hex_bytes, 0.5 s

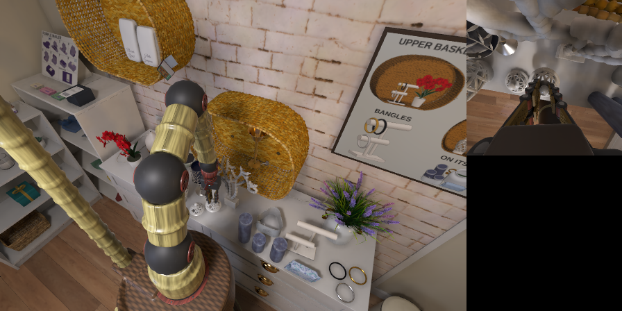R -104 986 669, 0 100 1, 96 0 -27, 19. Base. Camera 1113, 0 70 71, 100 0 0

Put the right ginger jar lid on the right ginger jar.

77D47240F80586878CEA1800800800
